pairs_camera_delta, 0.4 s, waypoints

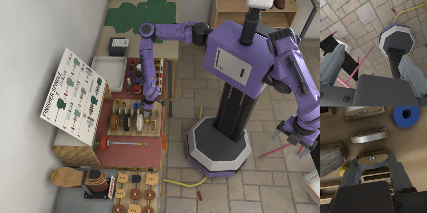R -83 32 1592, -17 56 81, 5 -82 57, 47. L 451 135 929, 4 57 82, -73 -55 42, 94. Camera 1347, -4 -57 -82

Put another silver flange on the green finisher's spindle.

R: position x=+0 y=-9 z=-16 rotation rx=-0.3 ry=+0.0 rz=+0.0 grip=-12 | L: position x=+0 y=+0 z=+0 rotation rx=+0.0 ry=+0.0 rz=-0.1
